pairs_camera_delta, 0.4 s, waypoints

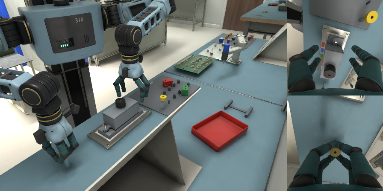R -233 172 579, 2 84 53, 89 23 -40, 0, tips 19 -3 130, 19 4 130, -19 7 130, -19 -5 131. L -42 -7 754, 3 84 54, 91 20 -36, 79, tips 18 48 131, 19 -48 131, -19 -48 131, -19 47 131. Base. Camera 508, -2 -84 -53

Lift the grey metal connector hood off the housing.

R: thumb thumb_x=+0 thumb_y=+5 thumb_z=-2 index index_x=+0 index_y=-9 index_z=-5 middle middle_x=+0 middle_y=-8 middle_z=-4 ring ring_x=+0 ring_y=+9 ring_z=-4 | L: position x=-42 y=+28 z=-42 rotation rx=+0.0 ry=+11.0 rz=+7.3 grip=+1 thumb thumb_x=+0 thumb_y=+0 thumb_z=+0 index index_x=+0 index_y=-1 index_z=+0 middle middle_x=+0 middle_y=+0 middle_z=+0 ring ring_x=+0 ring_y=+0 ring_z=+0 | base forward=+0 left=+0 turn_left=+0.0
